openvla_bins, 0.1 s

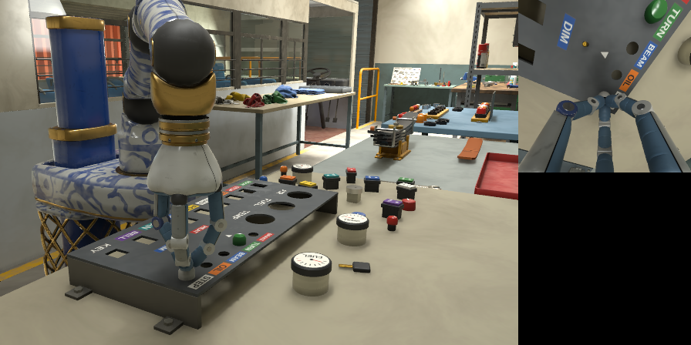R -91 108 578, -2 97 24, 85 14 -51, 2, tips 0 -8 146, 8 5 145, -7 4 145. Base. Camera 322, 1 -97 -24

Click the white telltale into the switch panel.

128 133 129 128 128 128 1 128 126 129 129 129 129 126 129 129 128 128 128
